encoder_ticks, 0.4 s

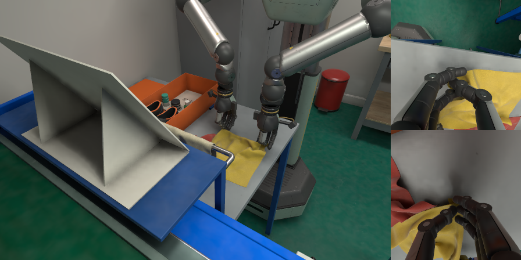R joints 82 17 -115 86 -62 -6 -10, 506 -83 44, 0 0 -100, -98 18 0, 0, tips 0 -6 145, 23 4 147, 0 8 149, -23 3 147. L joints 83 19 -117 84 -60 -4 -20, 528 107 44, 1 -1 -100, 100 8 1, 0, tips 0 -4 139, 23 10 139, 0 -17 149, -23 9 139. Torso joints 886. Base. Camera 1274 372 711, -62 -49 -61, -59 80 -5
2981,2244,737,3030,1343,1979,1932,0,0,-6,145,23,4,147,0,8,149,-23,3,147,2996,2266,716,3005,1370,2006,1820,0,0,-4,139,23,10,139,0,-17,149,-23,9,139,886,0,0,2048

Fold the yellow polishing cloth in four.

2981,2244,737,3030,1343,1979,1932,0,0,-4,145,23,4,147,0,4,147,-23,4,147,2996,2267,716,3005,1370,2006,1820,0,0,-22,126,23,10,139,0,12,137,-23,10,139,886,0,0,2048
